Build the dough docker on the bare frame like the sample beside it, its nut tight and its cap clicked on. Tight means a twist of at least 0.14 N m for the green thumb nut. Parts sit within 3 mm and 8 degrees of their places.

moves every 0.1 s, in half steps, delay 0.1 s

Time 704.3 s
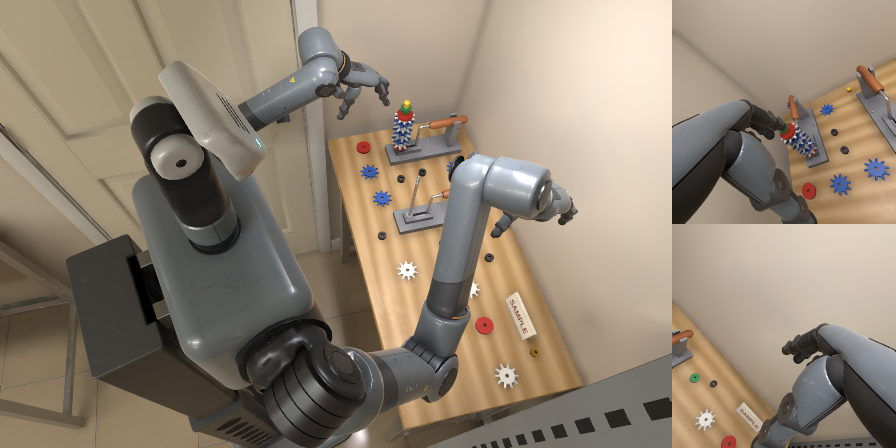C560 R584680354500600499589500545096t517487622i529606624m506607625r482607621e537701293 L513707447500600499411500455096t517513622i529394623m506393625r482393621e417702413

hold
R500494500 L500494500
R500482500e500482500 L500482500e500482500
R500466500e500464500 L500464500e500464500
R499452498e501454502 L499452498e501456502
R499448498e504454505 L499448498e503456503
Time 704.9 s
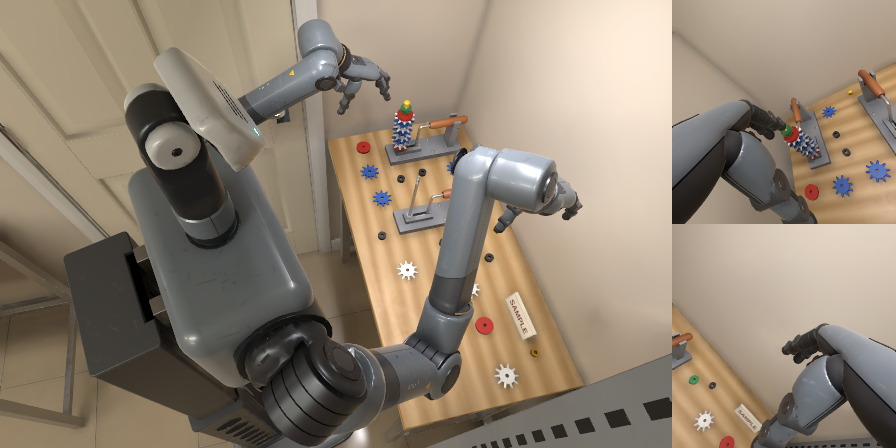C560 R584674354500600499589501545096t517487622i529606624m506607625r482607621e537697293 L514701447500600499411500455096t517513622i529394623m506393625r482393621e417698414

R500452500e503456501 L500454500e501458502
R500460500e500458500 L500460500e500458500
R500462500e499460498 L500462500e499460498
R500468500e496464495 L500468500e496462495
R500484500e494478494 L500484500e496474495
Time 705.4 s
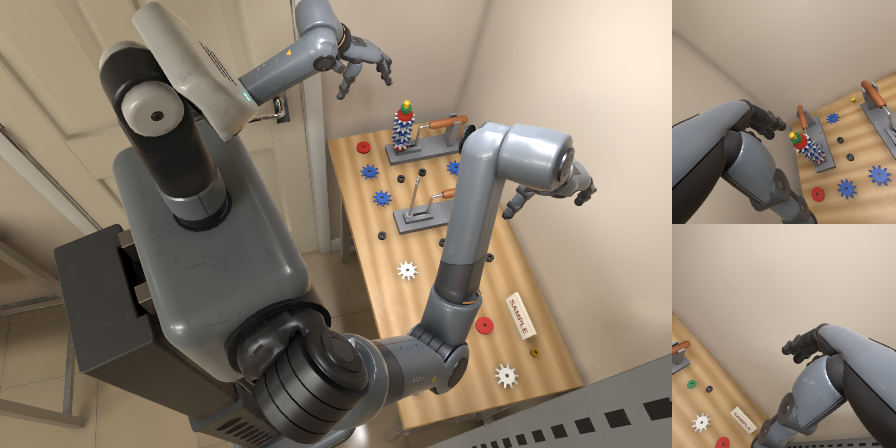C560 R584663354500600499589501545096t517487622i529606624m506607625r482607621e537685293 L513690447500600499411500455096t517513622i529394623m506393625r482393621e418686414

hold
hold
R500498500
R500498500
hold
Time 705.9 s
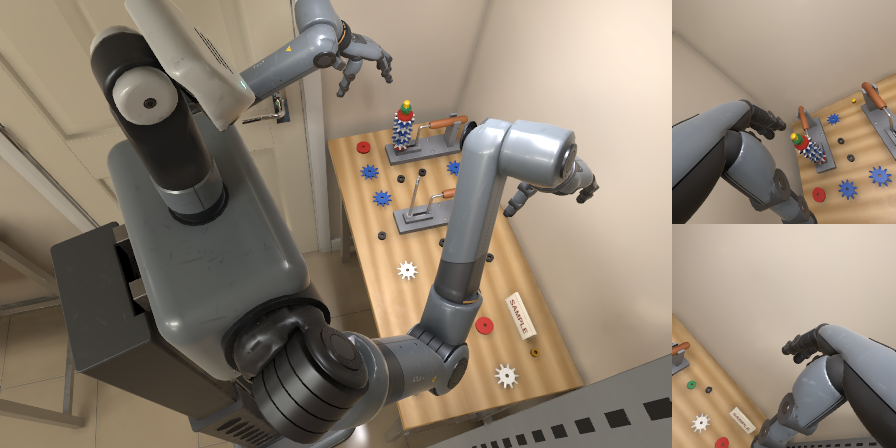C560 R584661354500600499589500545096t517487622i529606623m506607625r482607621e537682293 L514688447500600499411500455096t517513622i529394623m506393625r482393621e417683413

L500504494498498501500
L503522476495494504500
L508548451488488508500
L510568426483482512500
L511578402481476512500
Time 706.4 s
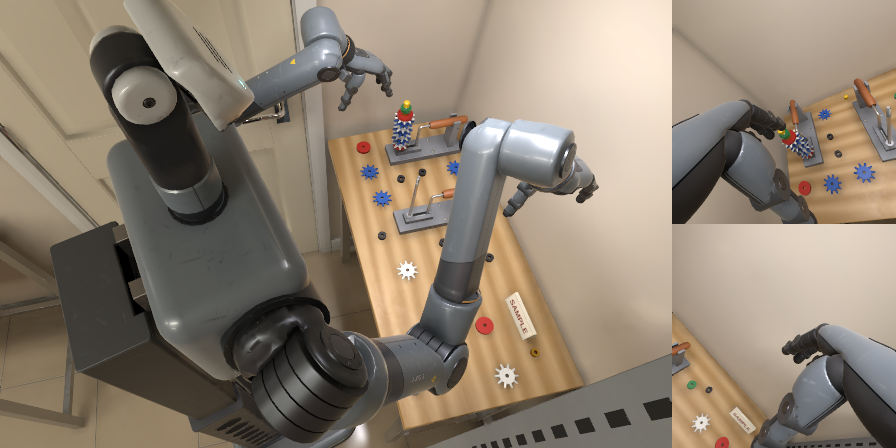C560 R583661354500600499589500545096t517487622i529606623m506607625r482607621e537682293 L514693442497600494413495450096t517513622i529394623m506393625r482393621e418685411

L511578383479474513500
L509568376480474510500
L506552381484476509500
L504536398487480506500
L503522424490486503500
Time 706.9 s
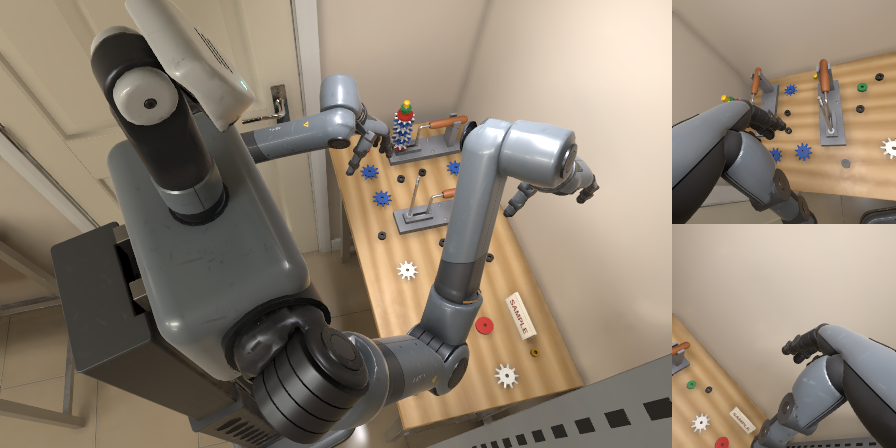C560 R584661353500600499589500545096t517487622i529606623m506607625r482607621e537682293 L516713408490596474430475433096t517513622i529394623m506393625r482393621e419692399

L501510458494492502500
hold
hold
L501500502
hold
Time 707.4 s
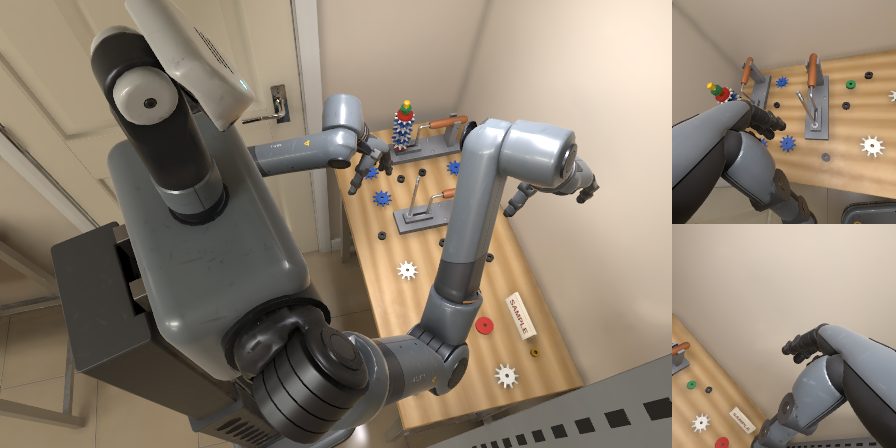C560 R584661354500600499589500545096t517487622i529606623m506607625r482607621e537682293 L516715400490595471434472430096t517513622i529394623m506393625r482393621e420695394

hold
R496496508501498497500e505496496
R485488526504496492500e517490488
R468484546504492486500e533480477
R452490559505488484500e544470467
R438506562505484488500e550462459
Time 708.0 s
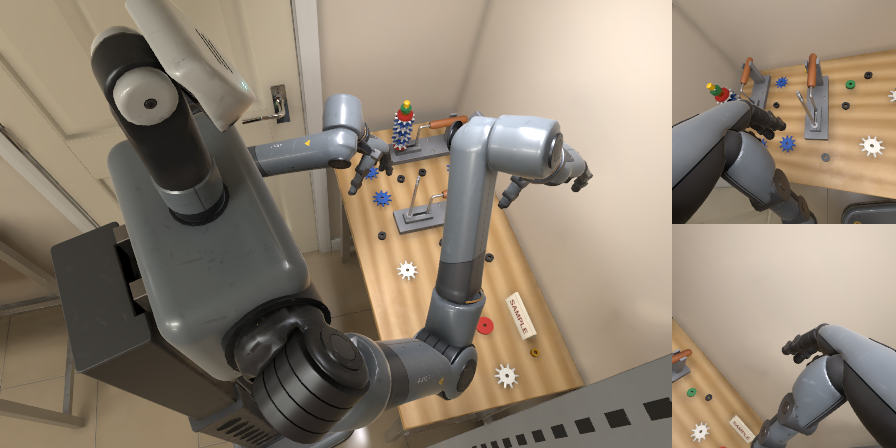C560 R581659359506600501587494548096t517487622i529606623m506607625r482607621e540680290 L516715400490595471434472430096t517513622i529394623m506393625r482393621e420695394

R431528553504484492500e549458455
R432546538501488497500e546456454
R441556521497490503500e537458459
R458554505495494506500e527466466
R497504499501498502500
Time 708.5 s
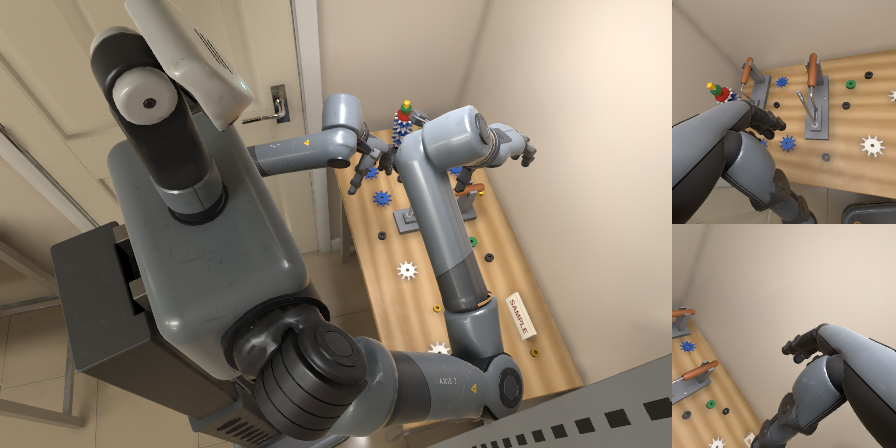C560 R566665371513599504581487557096t517487622i529606623m506607625r482607621e551671280 L516715401490595470434472430096t517513622i529394623m506393625r482393621e420695394

hold
R498500501500500500500
hold
hold
B498500503
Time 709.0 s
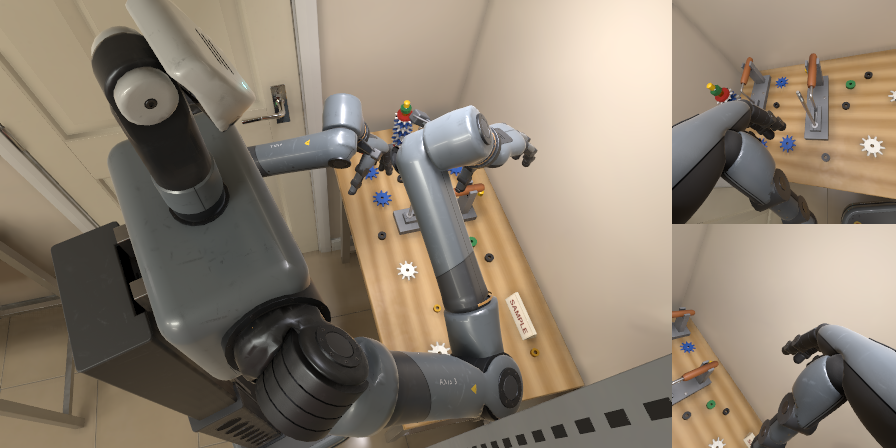C560 R566665371512599504581488557096t517487622i529606623m506607625r482607621e551671281 L516715400490595471434472430096t517513622i529394623m506393625r482393621e420695394

B491500512
B480500527
B468499543
R484494497 L485496498 B458498556
R482494497 B450497565
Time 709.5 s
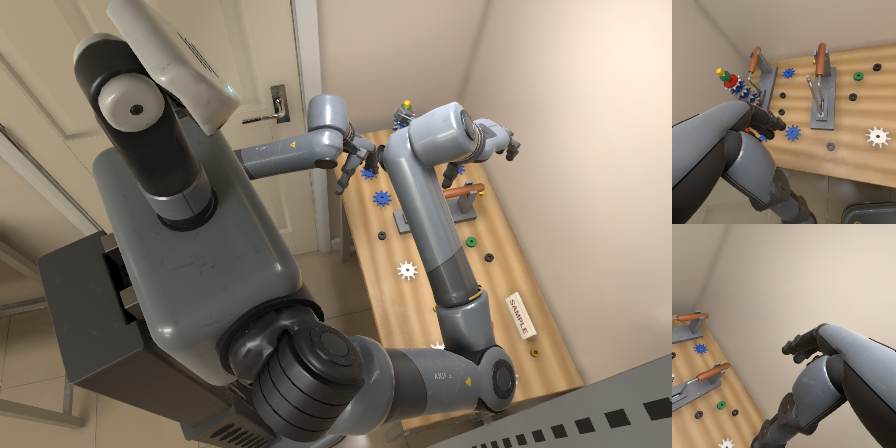C560 R557666376511599504577488563096t517487622i529606623m506607625r482607621e546671284 L505715401491595470439471426096t517513622i529394623m506393625r482393621e408695388

B445496569
B443496571
B446496568
B450497563
B456497554
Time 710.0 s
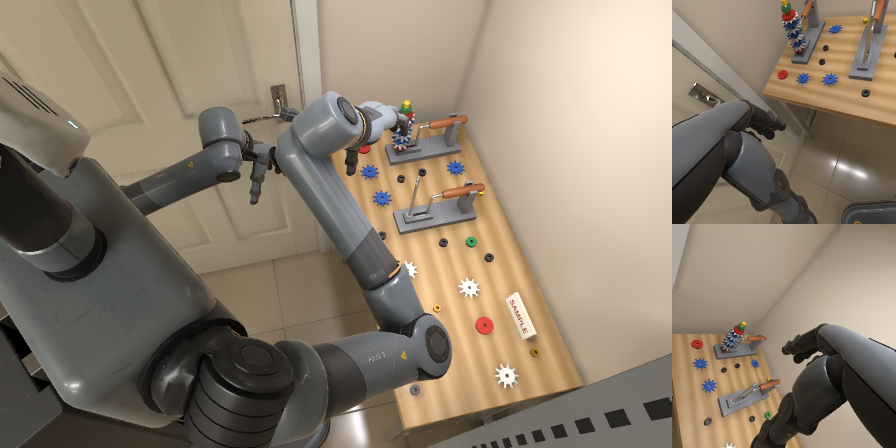C560 R510665384511599508558488580096t517487622i529606623m506607625r482607621e526671294 L454715396501595469460472413096t517513622i529394623m506393625r482393621e366695358

B464498543
B475499530
R507502502 L507502502 B488499513
B497499505
B501499509
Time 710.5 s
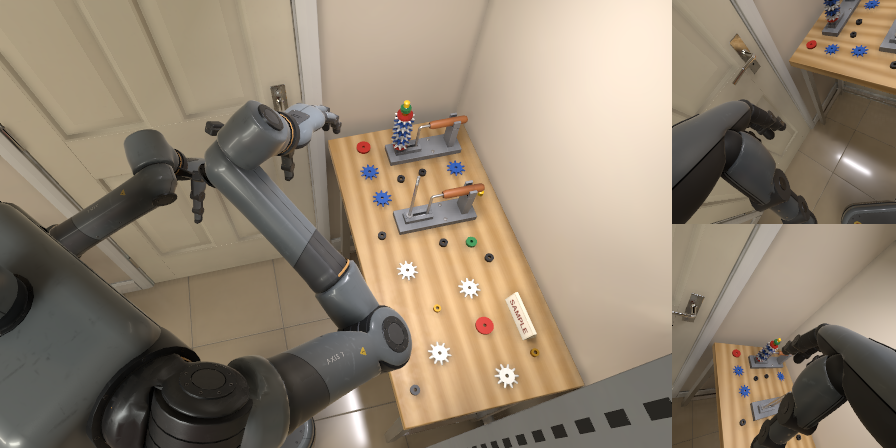C560 R484665383510599509546487588096t517487622i529606623m506607625r482607621e514671296 L427715386505595470473472408096t517513622i529394623m506393625r482393621e346695337

B501499520
B500499532
R489496497 B500499541
B500499548
R496498499 L496498499 B500499555
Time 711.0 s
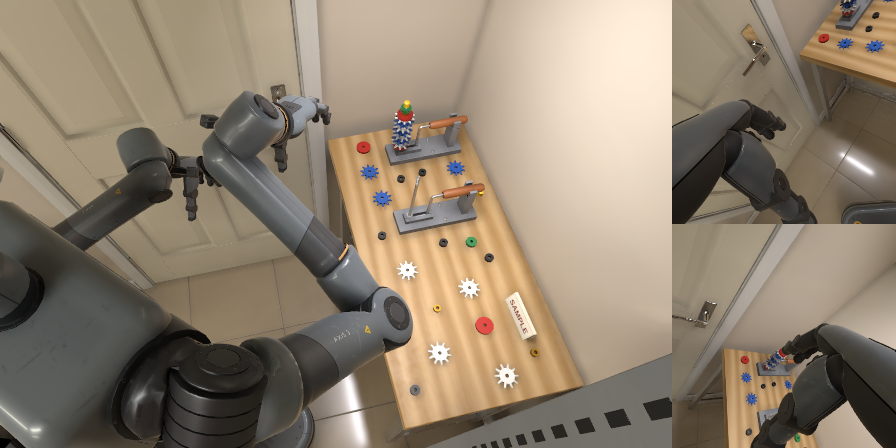C560 R480666389508599509540488591096t517487622i529606623m506607625r482607621e513671305 L423715388506595470479471406096t517513622i529394623m506393625r482393621e342695332

B500499561
R503502503 B500499566
B500499571
L496500499 B500499576
B501499579
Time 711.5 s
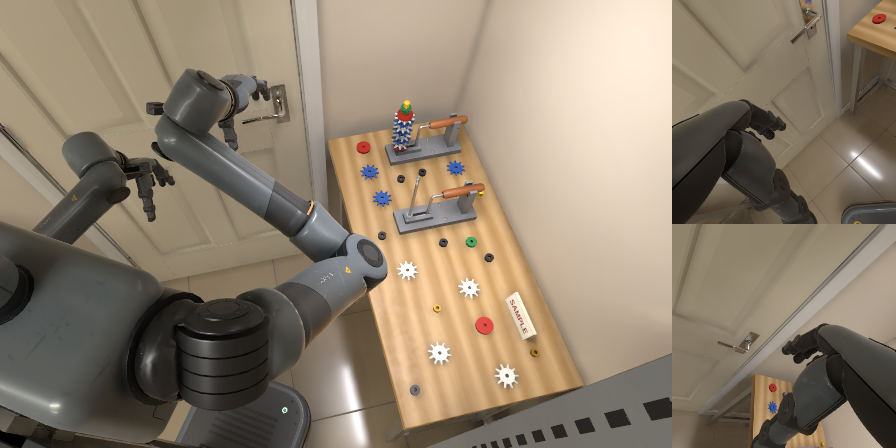C560 R453665401506599511519488597096t517487622i529606623m506607625r482607621e503671328 L397715388513595472501471404096t517513622i529394623m506393625r482393621e331695314

B501499581
B501499582
B500499582
B500499579
B501499576
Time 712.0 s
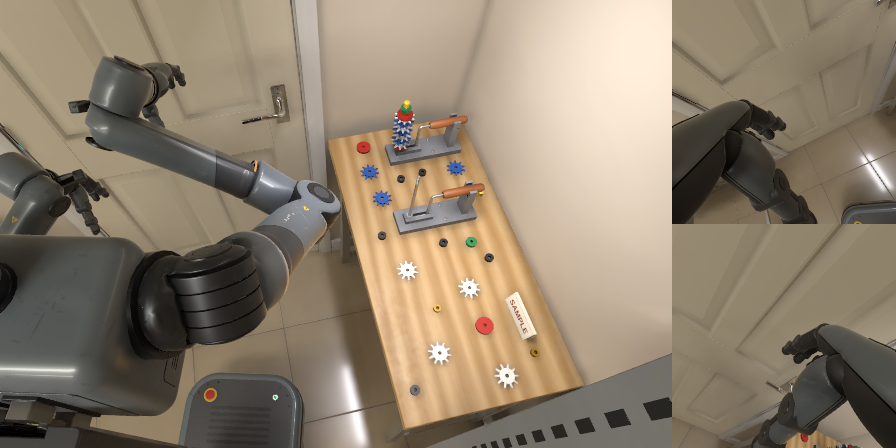C560 R410665409502599513486488598096t517487622i529606623m506607625r482607621e484671354 L362715378522595478532471410096t517513622i529394623m506393625r482393621e324695289

B501499572
B501499568
B501499561
B501499553
B501499546
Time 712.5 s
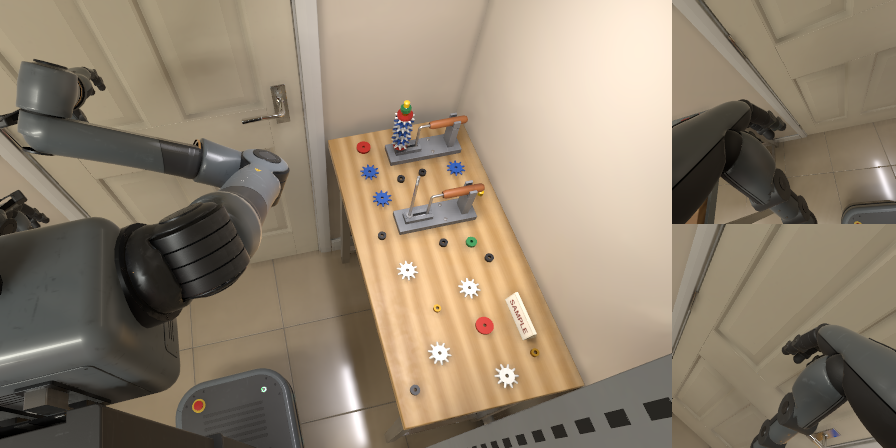C560 R376665404499599513460488591096t517487622i529606623m506607625r482607621e462671372 L337715362527595484555472421096t517513622i529394623m506393625r482393621e324695266

L504500499 B501499538
R503500501 B501499529
R503500501 L503500501 B500499520
B500499510
R504500501
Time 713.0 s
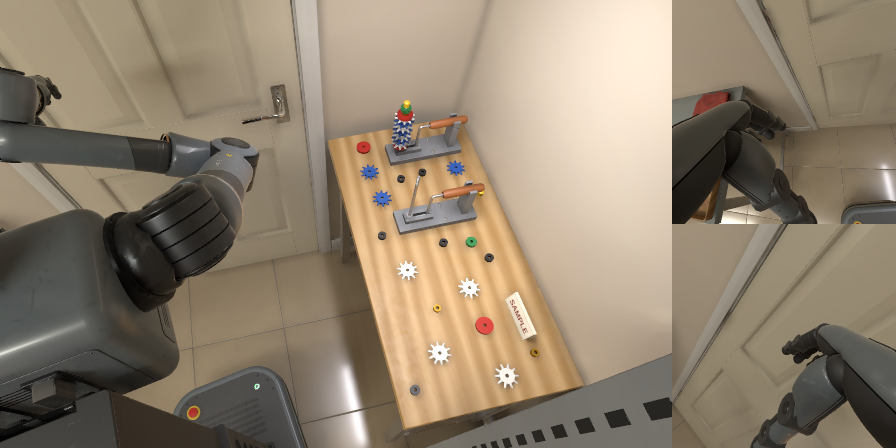C560 R359665399497599513449488585096t517487622i529606623m506607625r482607621e449671378 L327715351529595488565472429096t517513622i529394623m506393625r482393621e327695255

L503498501
hold
hold
hold
hold
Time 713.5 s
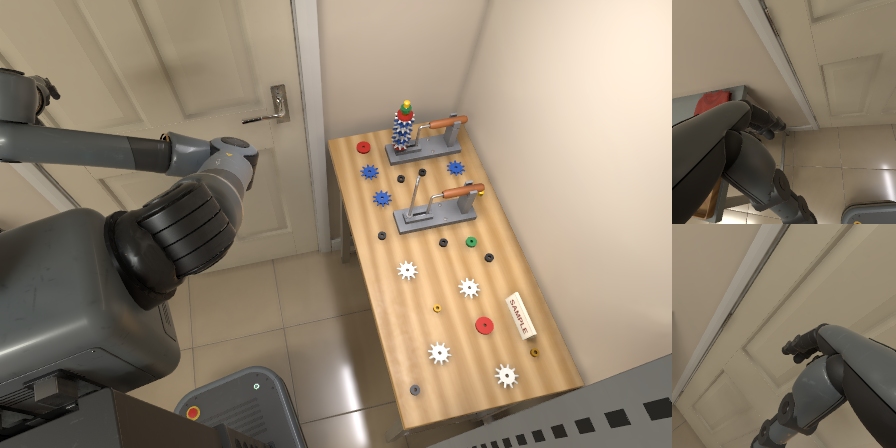C560 R360665399497599513448488585096t517487622i529606623m506607625r482607621e449671378 L327715352529595488565472430096t517513622i529394623m506393625r482393621e327695255

hold
L500500500
hold
hold
B501500499
